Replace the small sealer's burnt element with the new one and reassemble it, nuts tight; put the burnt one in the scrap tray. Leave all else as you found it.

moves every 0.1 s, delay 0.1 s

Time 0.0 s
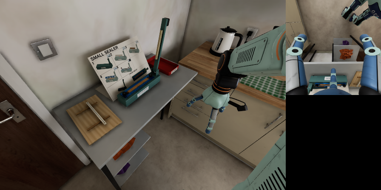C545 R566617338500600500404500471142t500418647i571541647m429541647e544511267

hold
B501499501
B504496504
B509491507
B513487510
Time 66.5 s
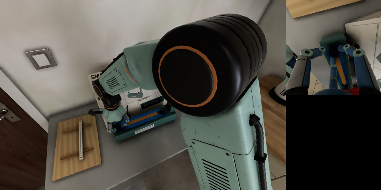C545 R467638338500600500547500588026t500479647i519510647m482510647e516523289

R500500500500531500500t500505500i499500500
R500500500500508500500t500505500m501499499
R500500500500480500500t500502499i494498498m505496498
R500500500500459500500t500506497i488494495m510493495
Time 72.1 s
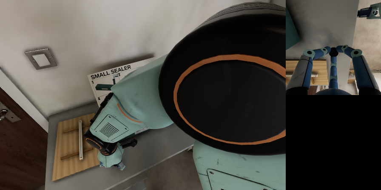C545 R469651300500600500482500402019t500484646i516508647m485510647e516518277

R500510500
hold
hold
hold
R500502500
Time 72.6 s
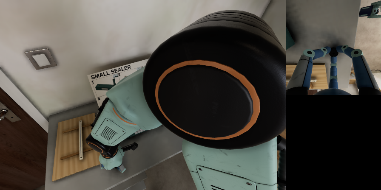C545 R469654300500600500481500402019t500484646i516508647m485510647e513520279

R500504500
R500504500
R500504500
R500505500
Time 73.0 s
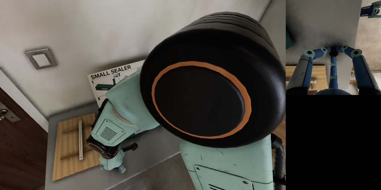C545 R469656300500600500481500402019t500484646i516508647m485510647e512521280

R500500500
hold
hold
hold
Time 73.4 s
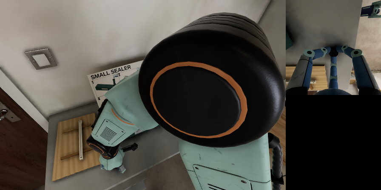C545 R469656300500600500481500402019t500484646i516508646m485510647e512521280

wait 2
Rt500508496i487494494m512493494
Rt500504499i495497498m505497498
Rt500499500i501500500m499500500
Rt500497500i502501500m498502500
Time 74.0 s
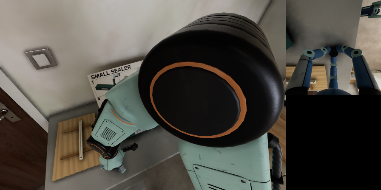C545 R469656300500600500481500402019t500483646i516508647m485510647e512521280

Rt500496500i504502500m496502500
Rt500492500i506505500m493504500
Rt500494500m494503500
Ri503503500m497501500
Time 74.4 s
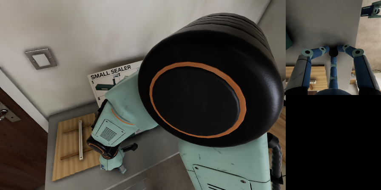C545 R469656300500600500481500402029t500478646i520510647m481512647e512521280

R500499500
R500491500
R501481501501501500500t500496501i503502500m497502500
R508477508501508500500t500484501i513508500m487508500
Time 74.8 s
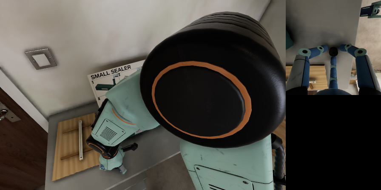C545 R469654300500600500481500402036t500474646i523513647m477513647e513520279

R517476518500518500500t500479501i517510500m482510500
R525478526499526499500t500484500
R529481531500530499500
R530483533500532498500
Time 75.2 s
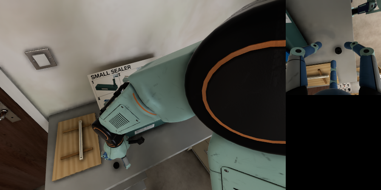C545 R475644307500600500457500410072t500455647i538521647m462522647e523516276

R531483532500533498500
R532485533500533498500
R532486534500533498500
R531488533500532498500
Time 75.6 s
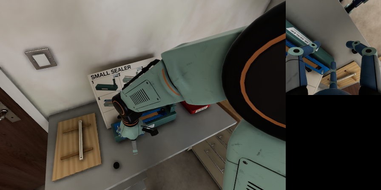C545 R489637321501600499419500441078t500453647i540523647m459523647e530514276

R531489533501533498500
R532490533501533498500
R532491533500533498500
R531493533500532498500
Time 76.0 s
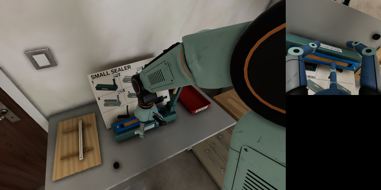C545 R503632336502600497401502487078t500453647i540523647m459523647e534514278

R531494533500532498500
R530495532501532498500
R529496530501530498500
R522499522500522498500
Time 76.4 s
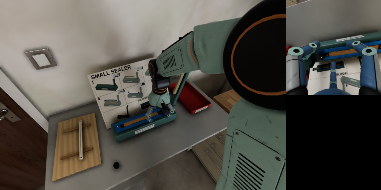C545 R517629350502600496407504536078t500453647i540523647m459523647e536516285

R512504513500513499500
R505505506501506499500
R503503503501503500500
hold
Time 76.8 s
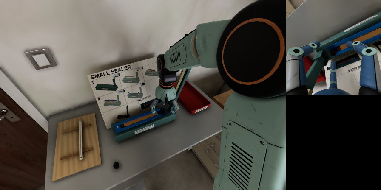C545 R524629357503600495418505557078t500453647i540523647m459523647e536518289

hold
hold
hold
hold
R500508501500501500500
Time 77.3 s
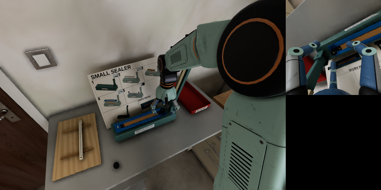C545 R524630357502600495419505558078t500453647i540523647m459523647e537518290

R499515501500502500500
R499516501
R499513500
R500509500
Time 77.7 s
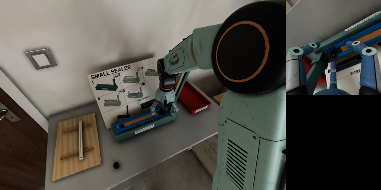C545 R524635357502600495420505559078t500453647i540523647m459523647e536520292

R500506500
R500503500
R500502500
hold
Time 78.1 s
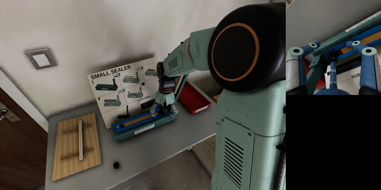C545 R524637357502600495420505559078t500453647i540523647m459523647e536521294

hold
hold
R509500489
R516500480
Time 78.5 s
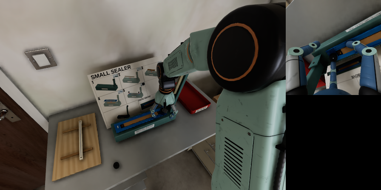C545 R524638357502600495420505559078t500453647i540523647m459523647e536521294

R507499488500501500500
R493499501
R486500507
R486501505
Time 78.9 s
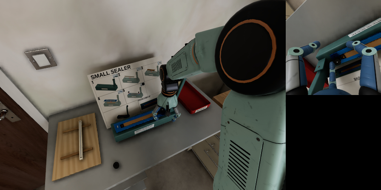C545 R525638353502600495420505560079t500453647i540523647m456519647e537519291

R487500499m506506500
R488500494
R491500489m513505500
R495500485m516500499
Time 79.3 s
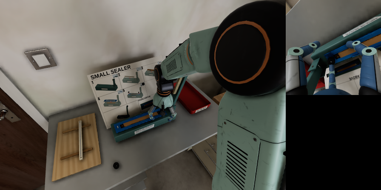C545 R521638353502600496421505561085t500453647i540523647m448526647e535519291

R502501481m518496499
R510500480m517492499
R519500490m510490499
R522500503m499495501
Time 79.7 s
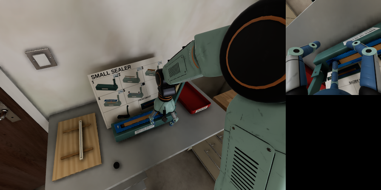C545 R523637346502600496420504560075t500453647i540523647m466526646e536517287

R515500513m493498501
R505500518m492500501
R495500515
R489500511
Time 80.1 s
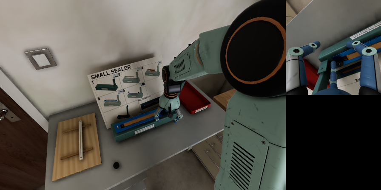C545 R528638351502600495420505560076t500453647i540523647m461522647e538518289

R487500507m499503500
R486500504m500505500
R486500499m503508501
R488501494500499500500m507508501
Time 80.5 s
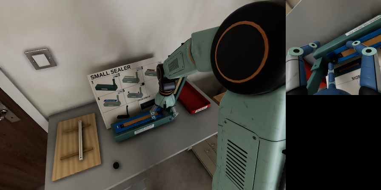C545 R523637354502600495421505561081t500453647i540523647m451519646e535520292

R491500489m511506500
R496500484m514501500
R503501481m514496499
R510501481m513493499
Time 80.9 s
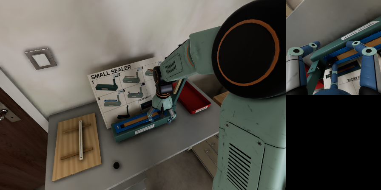C545 R520638350503600496420505560083t500453647i540523647m456533647e535519289

R518500490m510493499
R522500502m501493500
R516500512m495496501
R506500518m493498501
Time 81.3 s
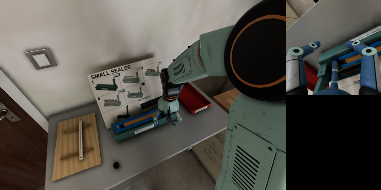C545 R527638348502600495420505560074t500453647i540523647m466524646e537517287

R495500516
R489500511m497501500
R487500506
R486500504m499505500
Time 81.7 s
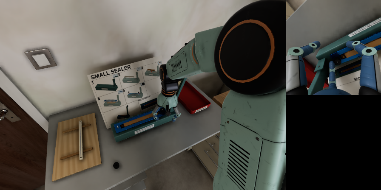C545 R526638353503600495420505560077t500453647i540523647m457518647e536519291

R486500499m503507500
R487500494m507507500
R491500488m511505500
R496500484m513501500
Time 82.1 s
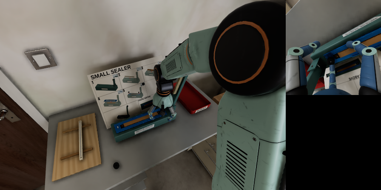C545 R521637353503600495420505560084t500453647i540523647m450527647e535520291

R503500481m514496500
R510500481m513493500
R519500490m509490500
R522500502m501493500
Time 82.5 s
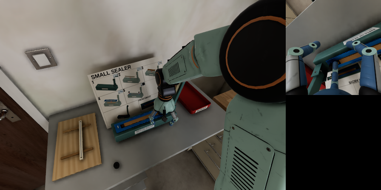C545 R523637346502600496420505560076t500453647i540523647m464527646e536517287

R515501512m495497500
R505501518m494500500
R495500516m495501500
R489500510
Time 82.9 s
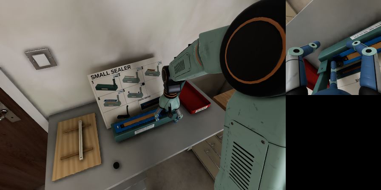C545 R528638352502600495420505560076t500453647i540523647m461523646e538518289

R487500507
R486500504m499505501
R486500499
R488500493m505505500
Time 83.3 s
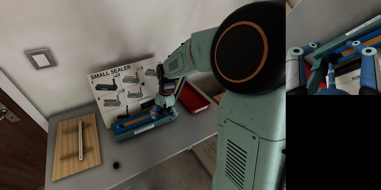C545 R523638354503600495421505561081t500453647i540523647m451520647e535520292

R491500488m509503500
R496500484m514501500
R502500481m518498500
R510501480m518492499
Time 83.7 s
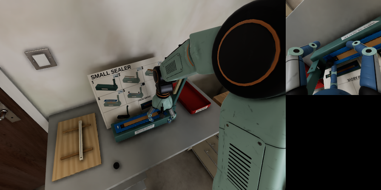C545 R520637350503600496420505560086t500453647i540523647m451534646e535519289

R519501489m514488499
R523500503m504492500
R517500516m496498501
R507500523m493500501
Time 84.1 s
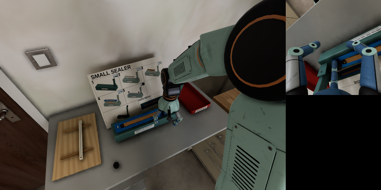C545 R528638348502600495420505560073t500453647i540523647m467523646e537517287

R497500522
R491500517m496501500
R493500510
Rm496501500
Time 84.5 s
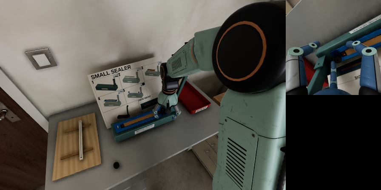C545 R527637357503600495420505560077t500453647i540523647m461523647e537520293

Rm498500500
R499500499
R500500498
R504500490
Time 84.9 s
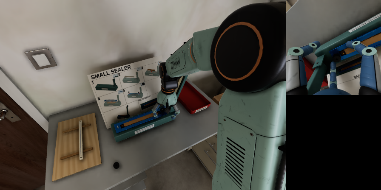C545 R526637357502600495420505560078t500453647i540523647m459523647e536520294

R507500483m501500500
R500500491
R491500502
R486500506m501501500
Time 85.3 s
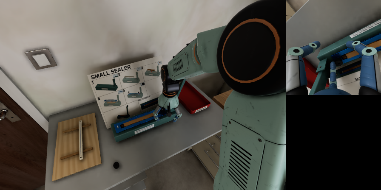C545 R527637353502600495420505560078t500453647i540523647m458522647e537519291

R486500504m502503500
R487500500m505508500
R488500494m509507500
R491500489m513505500
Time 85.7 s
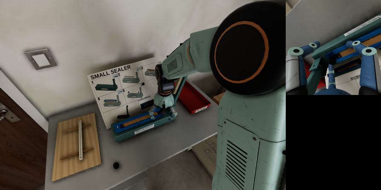C545 R522637354503600495420505560084t500453647i540523647m449523646e535520291

R495501485m516500500
R502501481m516495500
R510500481m514493500
R519499491m509494499
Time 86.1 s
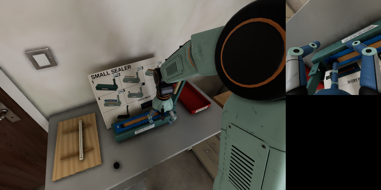C545 R521638347503600495420505560078t500453647i540523647m463529646e536518288

R523500503m499495500
R516500513m493497501
R505500518m492499501
R495500516
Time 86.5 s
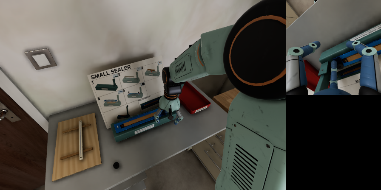C545 R528637350502600495420505560075t500453647i540523647m463523647e538517288

R489500510m497501500
R487500506
R486500504m499505500
R486500500m503508500
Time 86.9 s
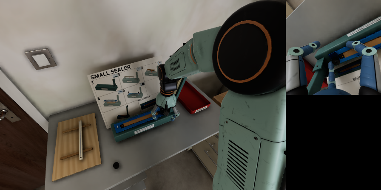C545 R524637354503600495420505560079t500453647i540523647m454517647e536519292

R487500494m507508500
R491500488m511506500
R496500484m514501500
R503500481m514496499
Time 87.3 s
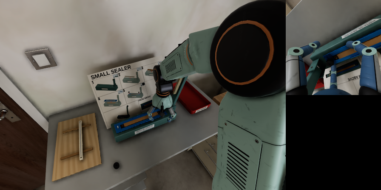C545 R520637351503600496420505560085t500453647i540523647m452532647e535519290

R510500481m513493499
R518500490m509493499
R522500502m501494500
R516500513m495497501
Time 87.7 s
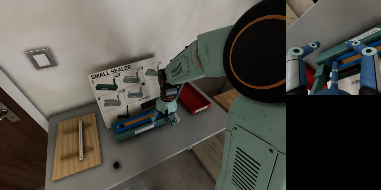C545 R525637346502600496420505560075t500453647i540523647m466526646e537517286

R505501518m493498501
R495501515
R489500510
R487499507m498503500
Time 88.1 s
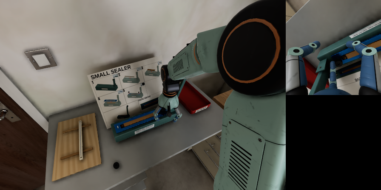C545 R527638352502600495420505560076t500453647i540523647m460521646e537519290

R486500504m499505501
R486500499
R487500494m506506500
R491500489m510504500
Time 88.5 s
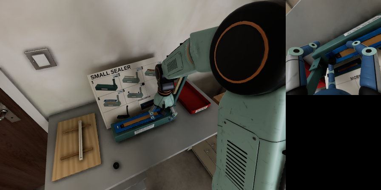C545 R522637354503600495420505560084t500453647i540523647m448522647e535520291

R496500484m514501500
R503500480m517498500
R510501480m517493499
R519500489m513489499
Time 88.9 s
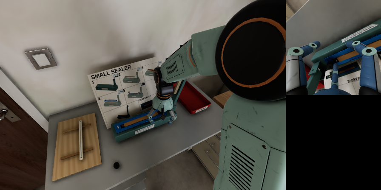C545 R521637348503600496420505560081t500453647i540523647m460532647e536518288

R522500502m502494500
R515500513m495497501
R505500518m493499501
R495500516
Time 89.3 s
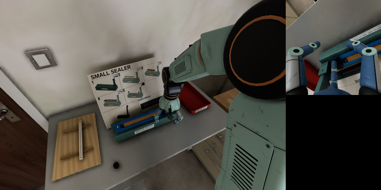C545 R528637349502600495420505560075t500453647i540523647m463523647e538517287

R489501511
R487500506m498503500
R486500504m499505500
R486500499m503508500
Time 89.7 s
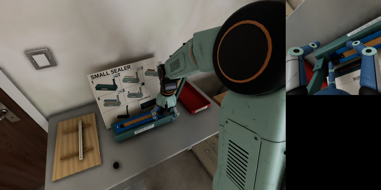C545 R524637354503600495420505560079t500453647i540523647m454517647e536519292

R487500494m507508500
R491500489m511506500
R496500484m513501500
R503500481m511496500
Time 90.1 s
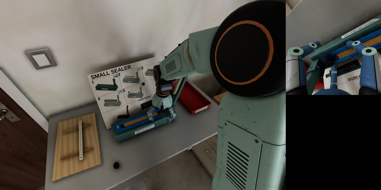C545 R520637351503600495420505560082t500453647i540523647m456531646e535519290

R510500482m508496500
R518500492
R522500504m498496500
R517500516m495497500
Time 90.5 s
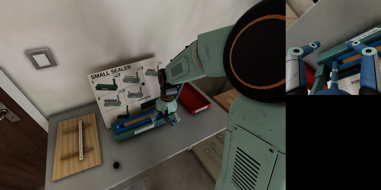C545 R525637346502600495420505560075t500453647i540523647m466526646e537517286

R508500523m494498500
R497501522
R491500517
R492500510
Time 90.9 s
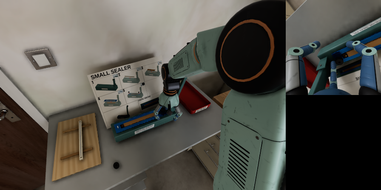C545 R527637355502600495420505560076t500453647i540523647m463523646e537519291

Rm497501500
R500500500
hold
R500500501t500505500i496498500m504497500
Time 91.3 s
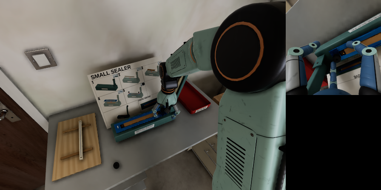C545 R526637357503600495420505560078t500453647i540523647m459524646e536520293

R499500504500501500500
R497500508501503499500t500505500i495498500
R497500509501504498500t500506500i495497500m504498500
R498500508502504498500t500506500i495497500m504498500
